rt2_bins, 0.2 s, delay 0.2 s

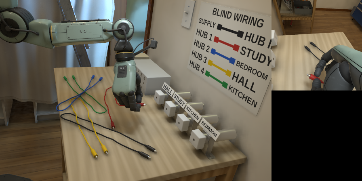R 599 -221 913, 43 5 -90, -54 -78 -30, 0, tips 22 43 129, 28 67 131, 8 54 75, -14 52 67. Base. Camera 314 -866 1315, 35 83 -44, 94 -34 11

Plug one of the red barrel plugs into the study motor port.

0 138 128 128 121 118 170 255 128 128 128 128 128 128 128 128 128 128 128 128 128 128 128
